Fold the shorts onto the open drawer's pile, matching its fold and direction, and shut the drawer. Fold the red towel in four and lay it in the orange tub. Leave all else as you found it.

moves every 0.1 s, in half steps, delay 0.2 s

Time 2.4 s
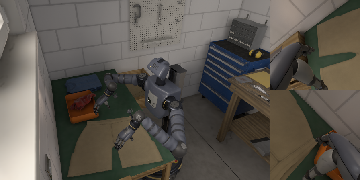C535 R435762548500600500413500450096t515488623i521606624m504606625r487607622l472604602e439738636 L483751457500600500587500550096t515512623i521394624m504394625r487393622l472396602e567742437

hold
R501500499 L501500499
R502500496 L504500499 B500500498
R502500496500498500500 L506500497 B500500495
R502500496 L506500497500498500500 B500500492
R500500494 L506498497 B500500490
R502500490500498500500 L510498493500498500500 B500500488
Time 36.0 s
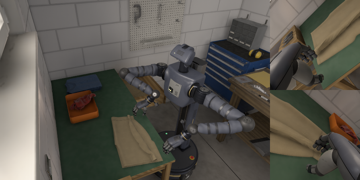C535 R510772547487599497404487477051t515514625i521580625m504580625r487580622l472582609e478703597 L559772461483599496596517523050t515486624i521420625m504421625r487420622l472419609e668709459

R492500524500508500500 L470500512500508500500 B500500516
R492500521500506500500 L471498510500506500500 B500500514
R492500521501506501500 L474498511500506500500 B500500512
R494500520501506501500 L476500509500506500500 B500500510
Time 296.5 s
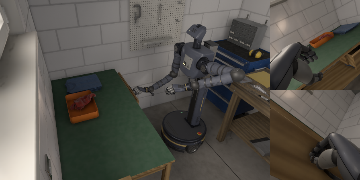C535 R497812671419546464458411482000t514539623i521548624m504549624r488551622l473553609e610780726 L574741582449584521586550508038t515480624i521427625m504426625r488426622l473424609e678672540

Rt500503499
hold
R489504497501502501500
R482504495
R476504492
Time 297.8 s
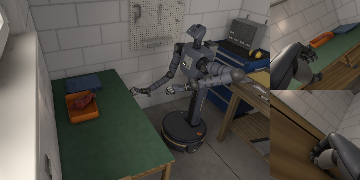C535 R487812667417543465460410483000t514540623i521549624m504549624r488551622l473553609e600779720 L574741582449584521586550508038t515480624i521427625m504426625r488426622l473424609e678672540

R480502494501500501500
Rt501503499
Ri501505502
hold
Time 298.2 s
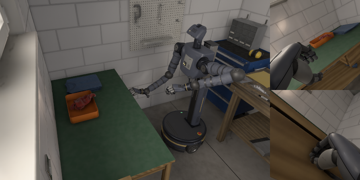C535 R484812666416542465461409484000t513538624i521546623m504547623r488551622l473553609e596778718 L574740582449584521586550508038t515480624i521427625m504426625r488426622l473424609e678672540

hold
R496504501t501503499i501507503r500501500 L492502497500500500500
R510504507500502497500t500495500i502514504m499510503r499508501l498507502 L489502494500500503500
R531496515502502496500t500481501i502528504m499524504r499521502l498518502 L483502491500498506500
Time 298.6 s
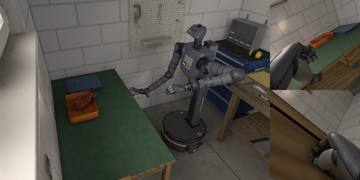C535 R484812666416542465461409484000t513538624i521546623m504547623r488551622l473553609e596778718 L574740582449584521586550508038t515480624i521427625m504426625r488426622l473424609e678672540

R552486523502500496500t500471501i502532502m500526501r500530500l500527500 L483502488500498506500
R563478529503500494500t501476500i500525500m500525499r501523499l501521499 L485500490500498508500
R559472530503502494500i499514498l501512499 L485500490500498508500
R550460527502504493500t501496499i498505498r500505499l501507499 L483500491500498508500
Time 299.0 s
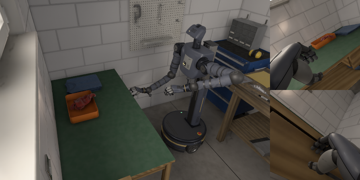C535 R492811669418545466458411483041t513518625i523575627m504572626r487574623l471574611e604780722 L570741580446582520584553509038t515480624i521427625m504426625r488426622l473424609e678676539

R540446522502506493500t501499500i499501499 L485502492
R535430519503506492500t501500500i499500500 L487502493500498506500
R529420519503506492500 L490500495498498507500
R525412518503506494500t500501500l500501500 L490500498498498507500
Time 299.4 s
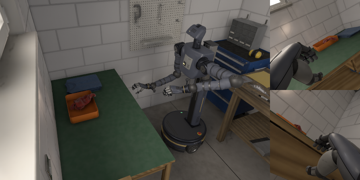C535 R502801675419550470453414483058t514510624i522583625m504582625r487583621l472584609e621780726 L567741578442579519581557510038t515480624i521427625m504426625r488426622l473424609e679683537

R521410513503508494500 L487500498
R515412513502510493500i500499499 L486500497498500504500
R512416510502510493500e523496457 L486500494500500506500e500530497
R510416510502510493500t500501501i500499500e510496463 L486500494500498506500e497530497
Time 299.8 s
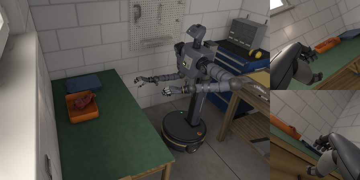C535 R507783679421556475447417483058t515510624i521583626m504582625r487583621l472585609e632779723 L564741577438577518579561510038t515480624i521427625m504426625r488426622l473424609e679689536

R507416513502512493500e500498467 L485500492500498506500e496526498
R505414514502514493500e487502474 L483502491498498504500e492512497
R504416513502512493500e472504485 L485502492498498504500e483498497
R500420511500510494500e459506497 L485500495500498506500
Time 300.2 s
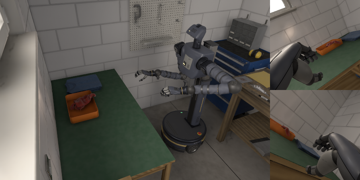C535 R509765682422560482441420487056t515511625i521582626m504582625r487583621l472585609e635779715 L561741576435574517576564511038t515480624i521427625m504426625r488426622l473424609e678695536

R498430510502510496500e450508506 L486498497
R498448507502508496500e456506509 L489500497500500503500
R498466504e467504506 L493500498
R499484501500502500500e483502502
